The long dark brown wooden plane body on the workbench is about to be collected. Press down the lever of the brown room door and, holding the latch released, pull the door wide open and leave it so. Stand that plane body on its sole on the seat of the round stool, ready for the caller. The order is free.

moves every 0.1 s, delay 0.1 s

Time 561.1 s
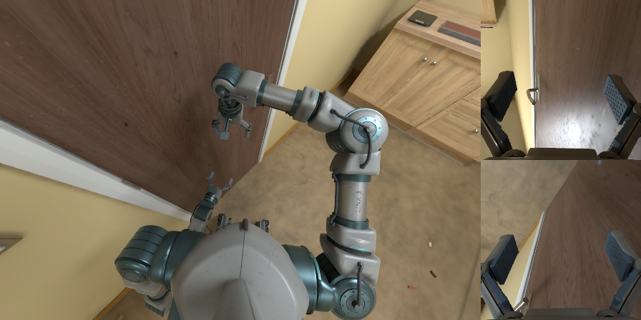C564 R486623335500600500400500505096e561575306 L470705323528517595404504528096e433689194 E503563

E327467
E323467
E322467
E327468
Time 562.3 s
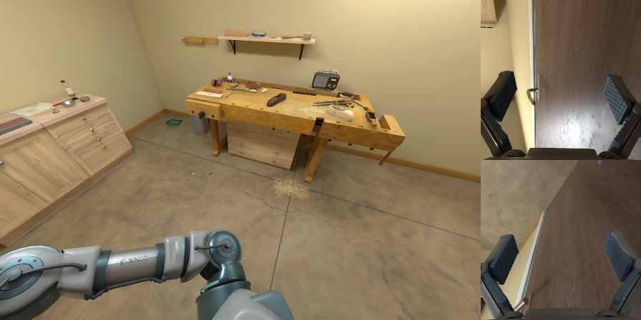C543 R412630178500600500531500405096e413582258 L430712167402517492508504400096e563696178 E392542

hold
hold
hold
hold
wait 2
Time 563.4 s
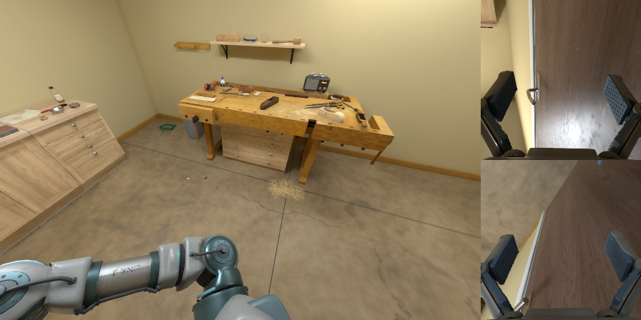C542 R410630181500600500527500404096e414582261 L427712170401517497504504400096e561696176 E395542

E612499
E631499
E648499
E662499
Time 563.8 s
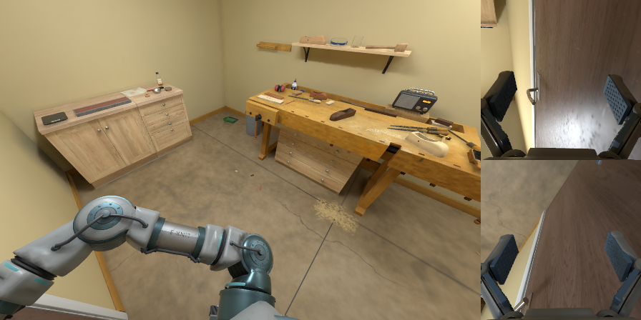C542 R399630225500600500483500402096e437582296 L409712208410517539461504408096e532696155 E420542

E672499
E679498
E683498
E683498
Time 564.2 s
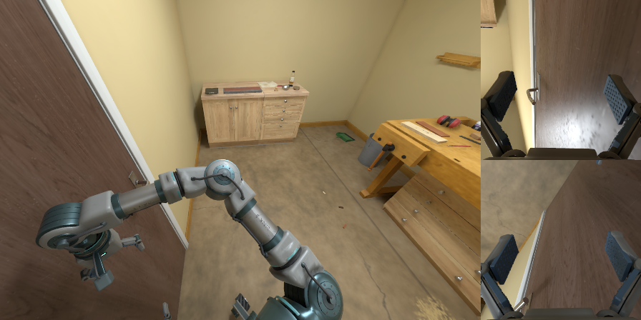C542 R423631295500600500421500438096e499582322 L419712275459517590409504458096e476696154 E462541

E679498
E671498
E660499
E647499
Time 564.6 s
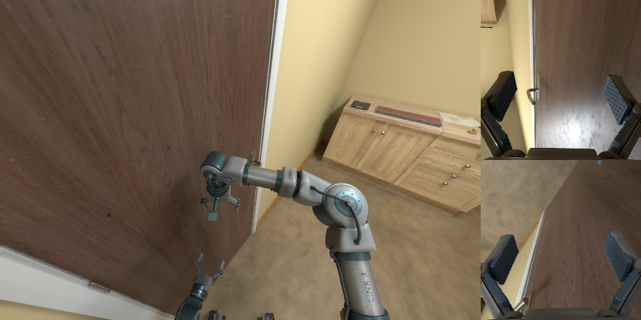C542 R493631331500600500401500512096e566583296 L477712319535517592406504534096e430697194 E507541

E630499
E611499
E590499
E567499
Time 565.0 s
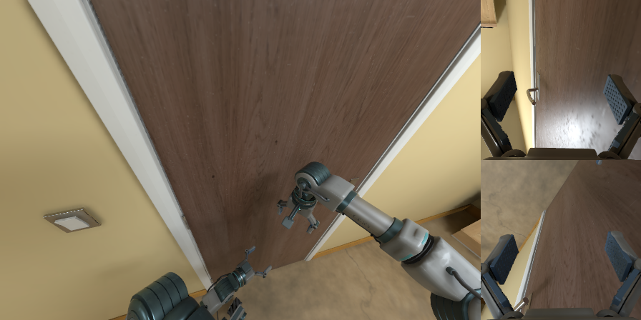C541 R553631318500600500425500566096e593583248 L532712317581517557442504581096e424697240 E542541

E542500
hold
hold
hold
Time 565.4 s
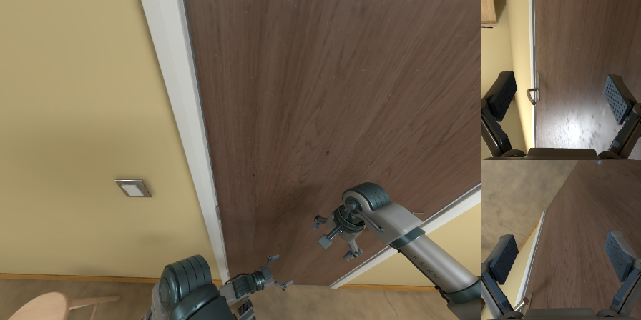C541 R572631303500600500442500582096e595583226 L552712308592517536462504593096e428697258 E555541

hold
hold
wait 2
B500498500
B501493500
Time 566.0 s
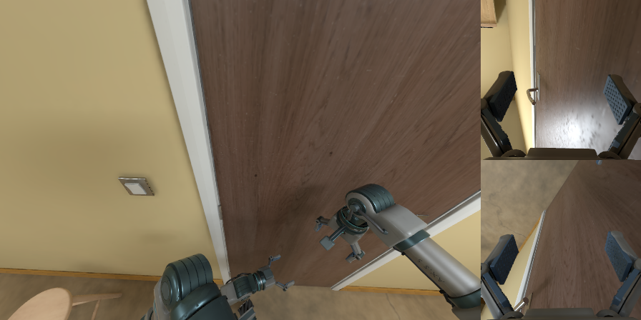C541 R573631303500600500443500582096e595583225 L553712307592517536463504593096e429697258 E556541

B501486499
B502479499
B503472499
B503466498
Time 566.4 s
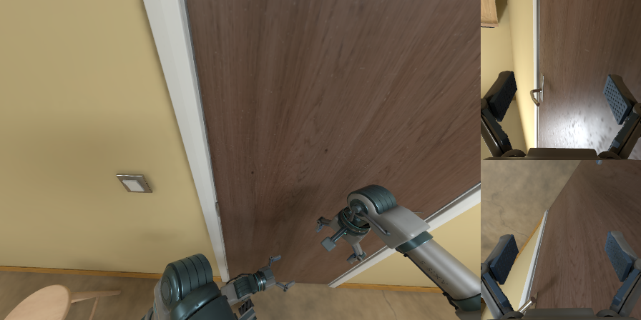C542 R574631301500600500443500582096e596583224 L554712306592516535463505593096e430697257 E556541

B503460498
B504455498
B505451497
B505446497
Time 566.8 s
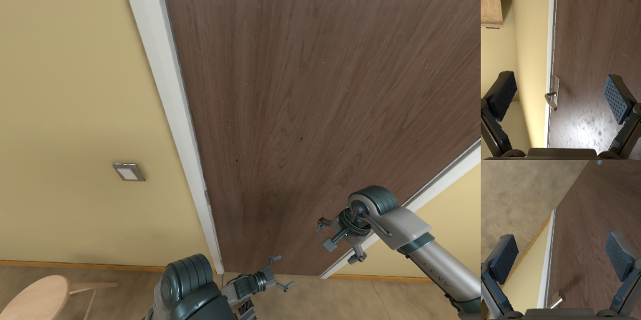C541 R574631301500600500443500582096e597583223 L554712306592517536463504593096e430697257 E556541

R499499499 B506441497
B506437496
B506434496
B506431496
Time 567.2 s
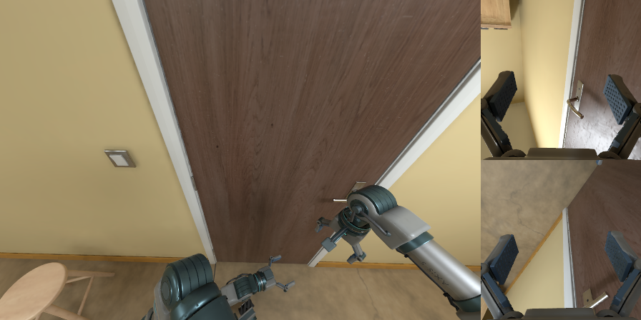C541 R574631301500600500443500582096e597583223 L554712306592517536463504593096e430697257 E556541

B507430496
B507429496
B507428497
B506428497
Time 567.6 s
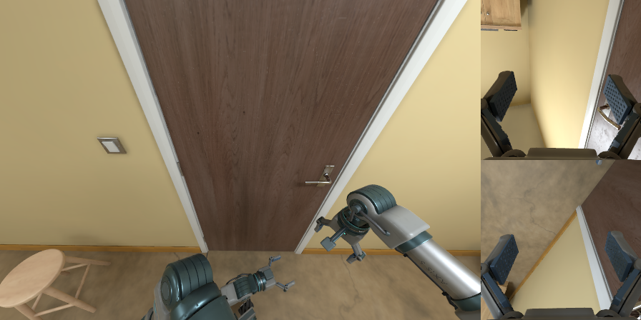C541 R573631302500600500443500582096e593583227 L553712307592517536463504593096e427697260 E556541

B506429496
B506431496
B506433496
B506436496
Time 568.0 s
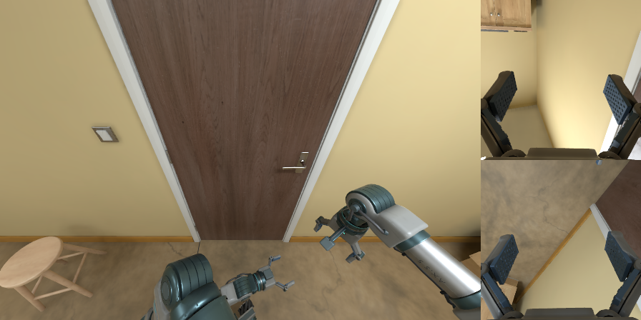C541 R573631303500600500443500582096e593583228 L553712307592517536463504593096e426697261 E556541

B506439497
B506443497
B505447497
B504452497
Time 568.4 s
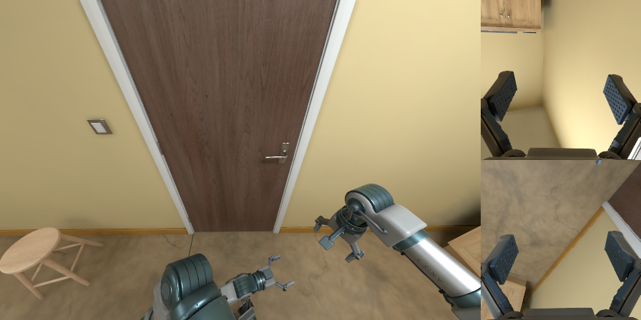C541 R573631303500600500443500582096e593583229 L553712308592517536463504593096e426697261 E556541

B504458498
B504464498
B503470498
B502476499
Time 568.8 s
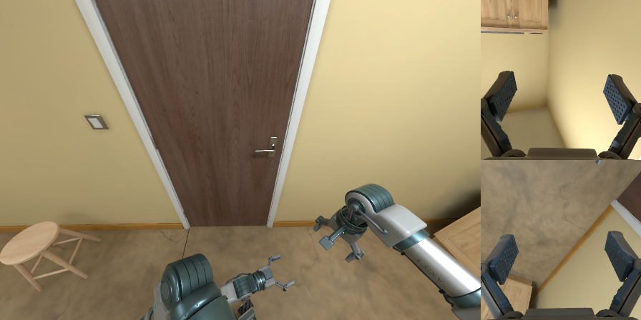C541 R572631303500600501443499582096e593583228 L552712308592517536463504593096e426697261 E556541

B501483499
B501490500
hold
hold
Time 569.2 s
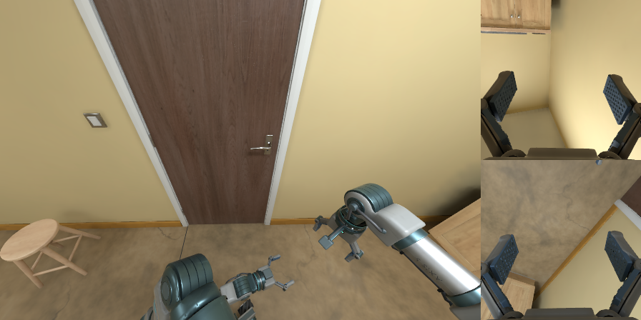C541 R572631304500600501443499582096e594583228 L552712309592517536463504593096e427697261 E556541

hold
hold
hold
hold
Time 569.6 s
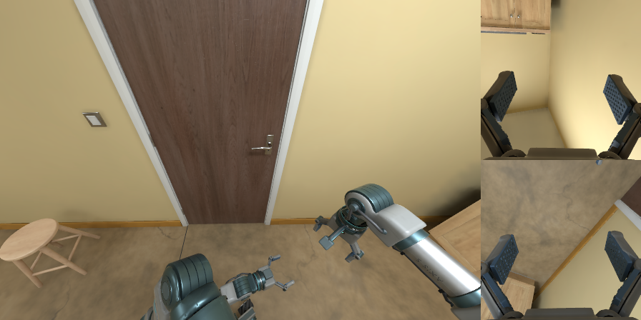C541 R573631303500600500443500582096e595583225 L553712307592517536463504593096e429697258 E556541

hold
hold
hold
hold
R500497498 L500497499
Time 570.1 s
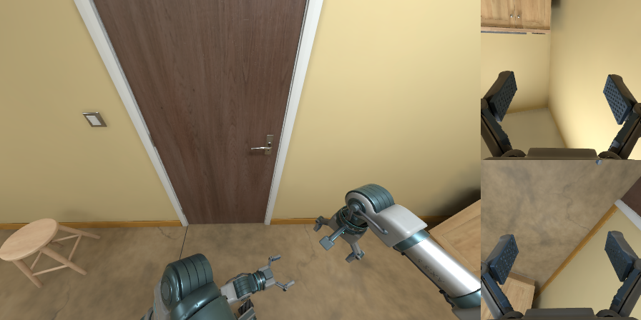C541 R573631303500600500443500582096e595583225 L553712307592517536463504593096e429697258 E556541

R500492498e502501502 L500492499e501496501
R499486498e502499502 L500486499e501490501
R499481498e501493502 L500481499e501485501
R499477498e500489502 L500478499e501482501
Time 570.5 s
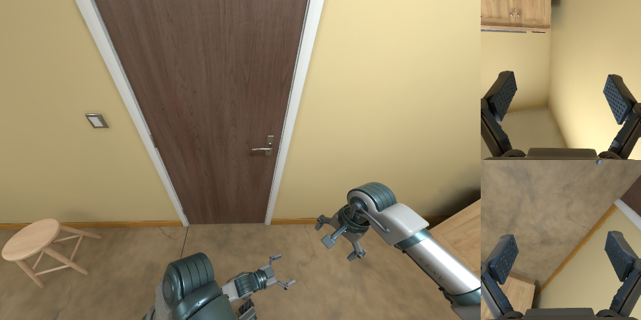C541 R574630303500600500443500582096e597586227 L555712308592516536463504593096e430698260 E556541

R499473499e498486502 L500474499e501480501
R499472499e498484502 L499472499e500480501
R500475499e498484501 L499474499e500481501
R500478499e499484501 L500477499e501482501
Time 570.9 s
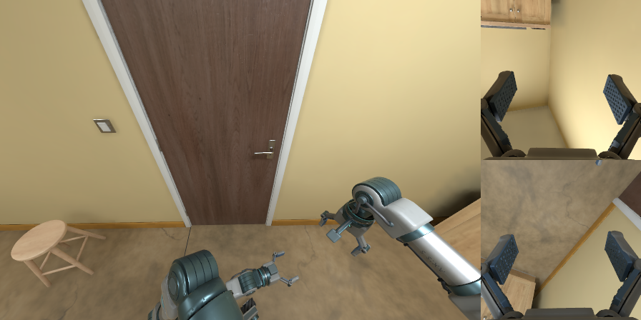C541 R579628307500600500443500582096e601588230 L559710311592517536463504593096e434698263 E556541

R500481498e499485501 L500480499e501482500
R500480498e499485500 L500480499e501481500
R500478498e499484501 L500478499e501481501
R499479499e499484501 L500479498e501481501
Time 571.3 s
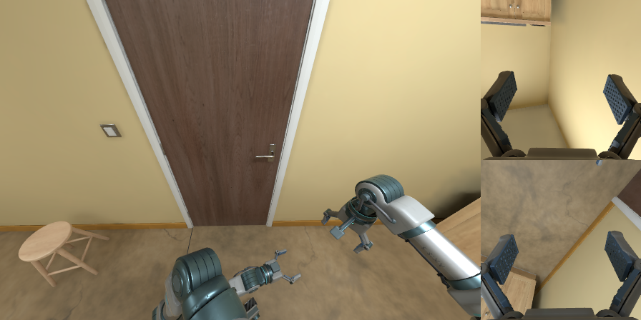C541 R581629308500600500443500582096e603590232 L561710313592517536463504593096e437699264 E556541

R499479499e499484501 L499479498e501481501
R500478499e499483501 L499479499e501481501
R500478498e499483501 L500478499e501481501
R500479498e500484501 L500479499e501481501
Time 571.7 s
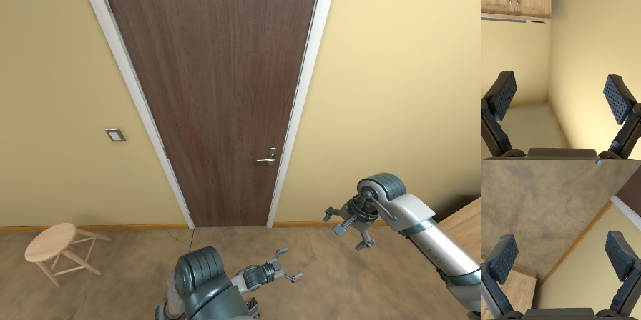C541 R583629309500600500443500582096e604592233 L563710314592517536463504593096e439699265 E556541

R500480498e500484501 L500480498e501481501
R500479498e500484501 L499480498e501481501
R500479498e500484501 L499479499e501481501
R499480499e500484502 L500479499e501481501
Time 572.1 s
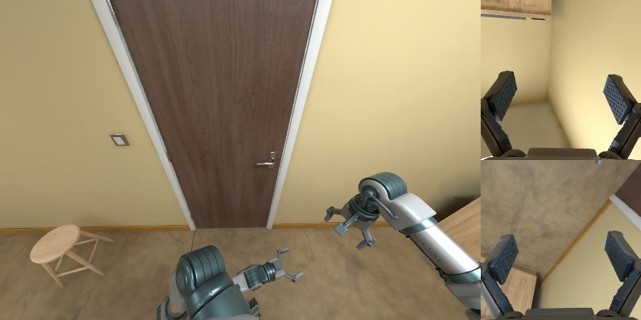C541 R584629310500600500443500582096e605593234 L564711315592517536463504593096e440700266 E556541

R499480499e500484502 L500480499e501480501
R500482498e501485501 L500482499e501480501
R500486498e502489501 L500486499e501482501
R500492498e501496501 L500491498e501490501
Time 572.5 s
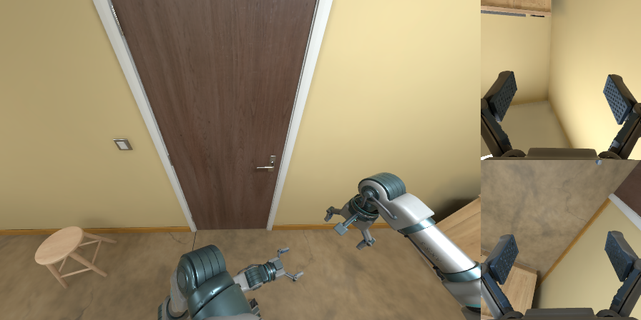C541 R585630311500600500443500582096e606595235 L565712315592517536463504593096e440700267 E556541

Re500501502
hold
hold
hold
hold
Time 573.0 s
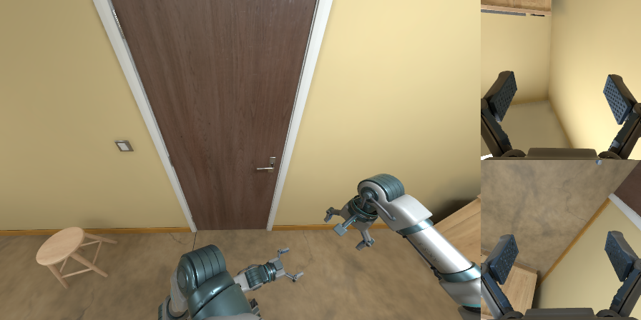C541 R585631311500600500443500582096e606595236 L565713315592517536463504593096e440699267 E556541

L500499500499500500500
L502502504497499501500
L505506510495499501500
L508509516491498502500e510507518
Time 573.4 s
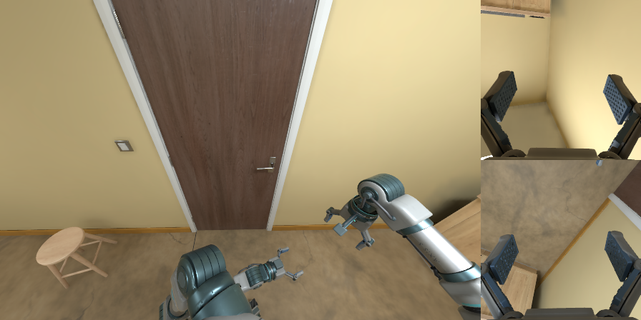C541 R585631311500600500443500582096e606595236 L566714317592518536462507592096e441699267 E556541

L509512523488496503500e514508524
L510514531486493504500e517509529
L511514539483490504500e521508534
L510512548481487504500e524507538
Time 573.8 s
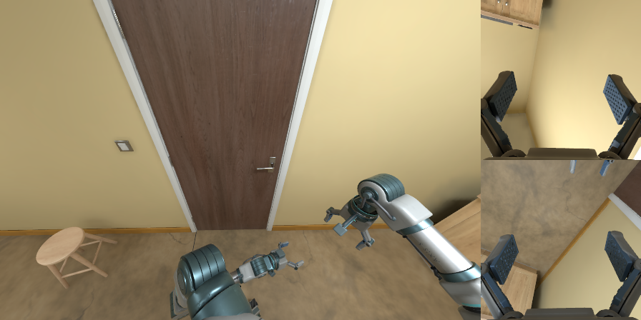C541 R585631311500600500443500582096e606595236 L571721332587531539453526584096e449703281 E556541

L508509558480484503500e527505542
L505504566479479502500e529502545
L502497572479474500500e531498547
L497489578479470498500e532493549
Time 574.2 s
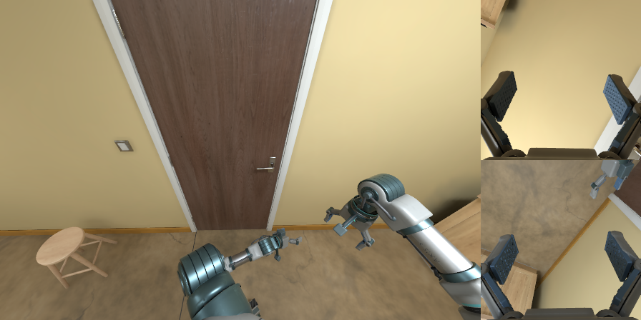C541 R585631311500600500443500582096e606595235 L573724356575545549434545560096e457704295 E556541

L491481580480467495500e532489549
L486472580482464492500e531484548
L480465577484461490500e530480546
L475459572485460488500e528477544
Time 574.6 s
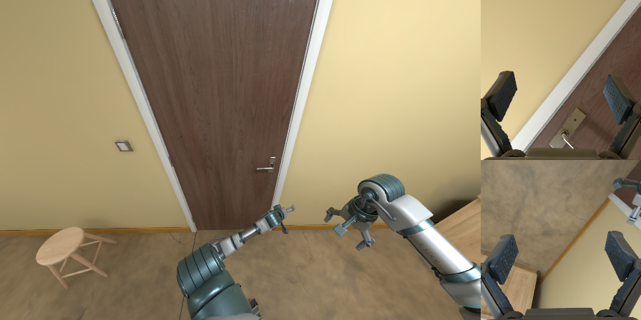C541 R585631310500600500443500582096e606595235 L569715391550556566422563506096e470700315 E556541

L471455565487460485500e525475540
L468453556490461484500e521474536
L468455547492464484500e518473532
L468458538494467484500e515475527
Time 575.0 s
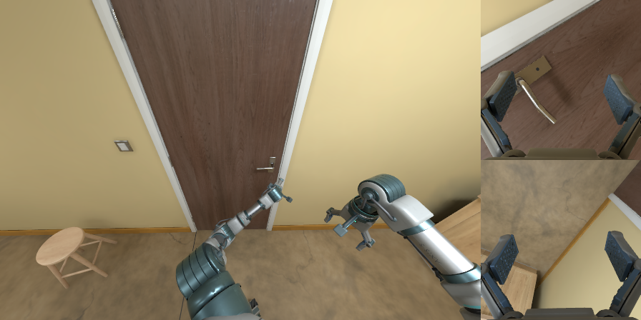C541 R585631310500600500443500582096e606595234 L556697419521562576451574453096e480689333 E556541

L470461530496470486500e512476523
L475467522497475488500e510479519
L480473516498481490500e508483514
L485481509498486493500e506488510
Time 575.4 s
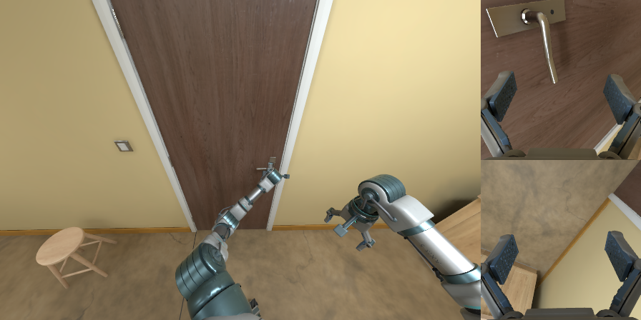C541 R585631310500600500443500582096e607595234 L543681432501565576493576435096e485678344 E556541

L491488504499492496500
L496494500500497499500
hold
L500498498
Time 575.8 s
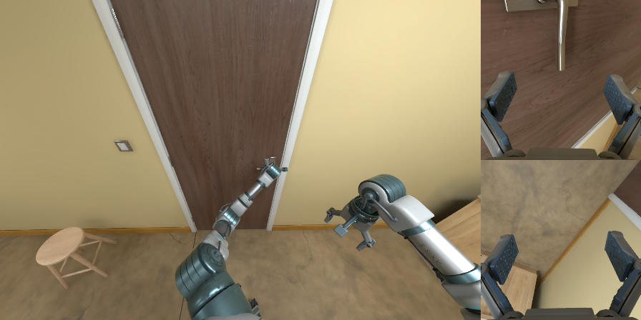C541 R585631310500600500443500582096e607595234 L540678434498566575501575434096e486676345 E556541

hold
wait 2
L500497498
L500496496
hold
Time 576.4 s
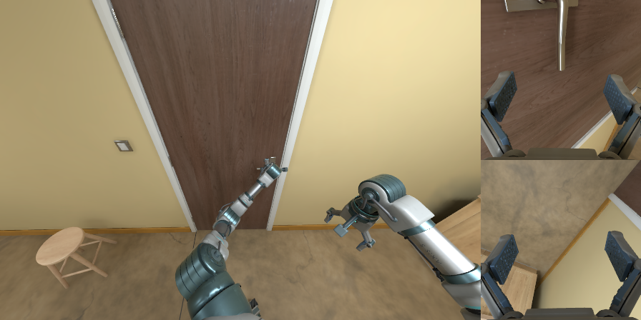C541 R585631310500600500443500582096e607595234 L541678433498566575501575434096e486676345 E556541

hold
hold
L499503505500500500487
L499510513499500500464
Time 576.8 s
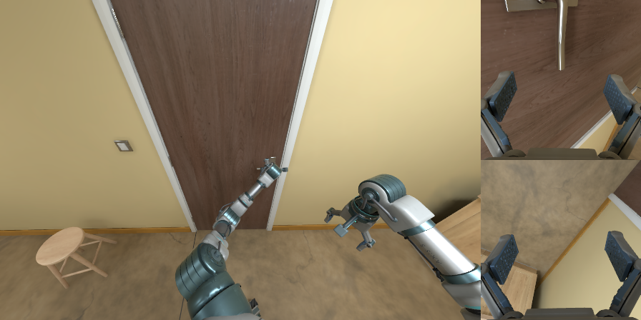C541 R585631310500600500443500582096e607595234 L541679434498566575501575434095e486676345 E556541

L498517520499499500500
L498520525499499500463
L498520524
L498517521
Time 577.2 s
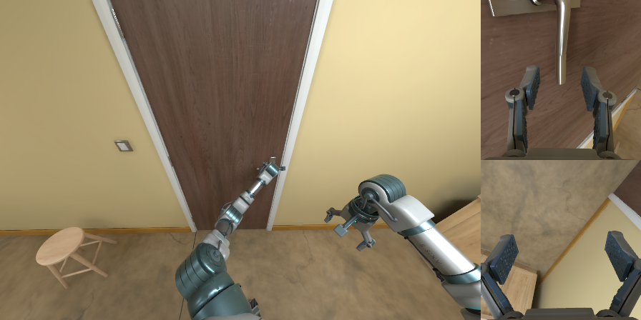C541 R585631310500600500443500582096e607595234 L540687443497568574502574432048e489674346 E556541

L499515518500500500500
L499513515
L499511512
L499508510500501500497
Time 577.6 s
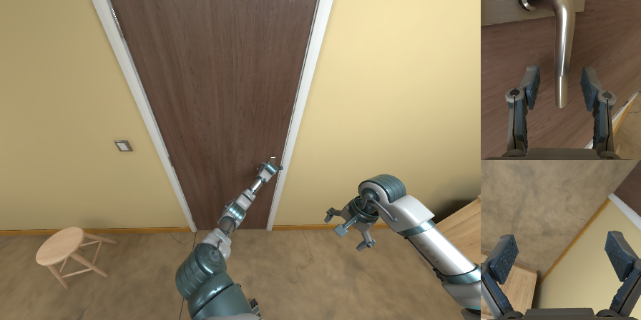C541 R585631310500600500443500582096e607595234 L540695452497568573502573432048e494669348 E556541

L499503505500501500497
hold
hold
L498498497501499500460
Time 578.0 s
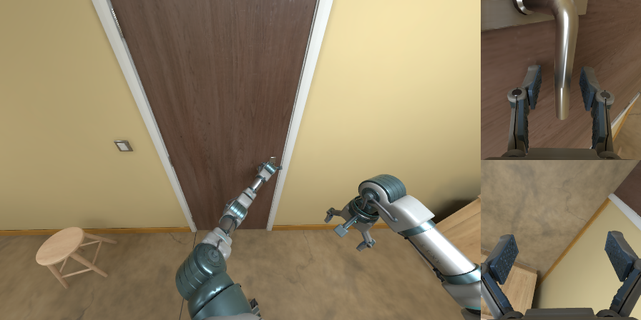C541 R585631310500600500443500582096e607595234 L540696454497568573501573432045e495668349 E556541

L499498498500499500460
L500498498500500500463
hold
hold
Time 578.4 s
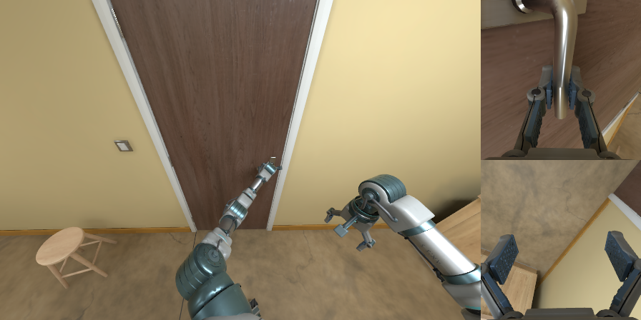C541 R585631310500600500443500582096e607595234 L540697454497568573502573432015e495668349 E556541

hold
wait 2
L500499498501501497500
L501501498501501494500
L501504498501502490500
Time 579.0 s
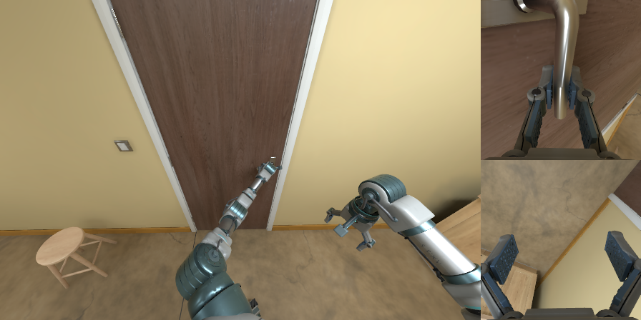C541 R585631310500600500443500582096e607595234 L540697454499568573505573432014e494669349 E556541

L502509498500501486500
L504512498499500483500e491507497
L505512498499500482500e492507496
L506512498499500482500
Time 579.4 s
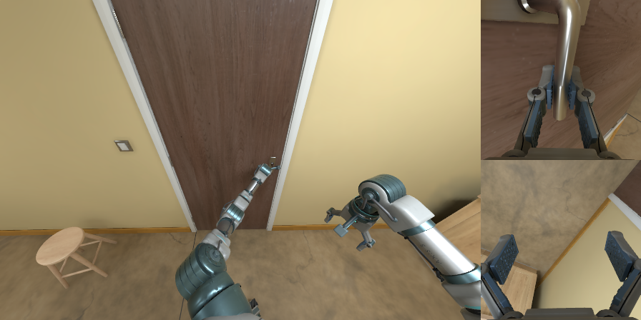C541 R585631310500600500443500582096e607595234 L541699455511566574517572433014e490672348 E556541

L507512498500500481500
R501499499 L509512498500501481500
L510511498499501481500
L510510498499500483500
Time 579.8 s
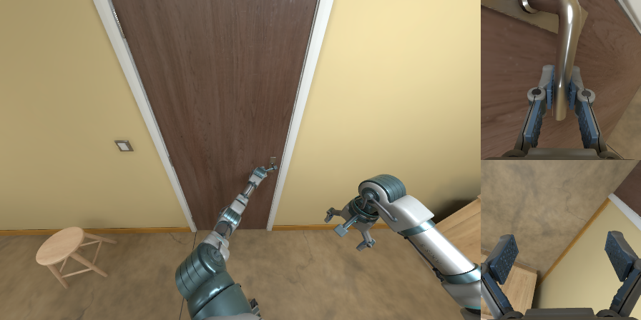C541 R585631310500600500443500582096e607595235 L543703455528560575535566433014e488677345 E556541

L509509498499500485500
L509507498499500488500
L507505498499500491500
L506504498
